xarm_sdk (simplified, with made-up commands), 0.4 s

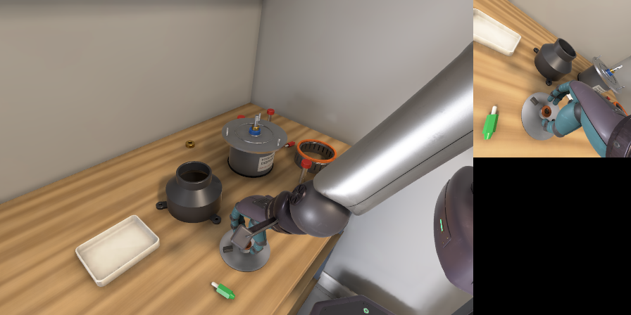R 449 234 33, 3 -2 -100, 90 -43 3, 39, tips 15 20 124, 24 74 126, 6 74 125, -10 40 66, -22 39 60. Base. Camera 307 546 483, 42 -70 -58, -82 -56 8
arm.set_servo_cartesian([449.3, 234.0, 33.0, 178.1, 0.3, 64.7])
arm.set_gripper_position(347)
arm.move_thumb(15.3, 20.0, 124.1)
arm.move_index(23.7, 74.2, 125.7)
arm.move_middle(6.3, 74.2, 125.2)
arm.move_ring(-9.8, 40.2, 66.3)
arm.move_little(-21.6, 38.7, 59.9)
base.move(0.0, 0.0, 0.0)

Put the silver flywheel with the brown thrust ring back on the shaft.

arm.set_servo_cartesian([450.0, 235.1, 15.6, 178.1, 0.3, 64.7])
arm.move_thumb(15.1, 20.4, 124.5)
arm.move_middle(6.3, 74.4, 125.7)
arm.move_ring(-10.6, 40.2, 65.8)
arm.move_little(-21.5, 38.7, 60.0)
base.move(0.0, 0.2, 0.0)
